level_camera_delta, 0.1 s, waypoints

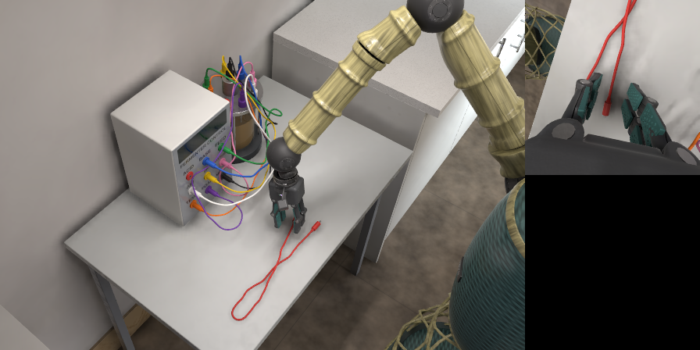R 97 1241 888, 11 98 -16, -89 17 42, 45. Base. Camera 1283, 1 76 65, 100 -2 0

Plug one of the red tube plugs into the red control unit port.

R502497499508500502512 B500500500
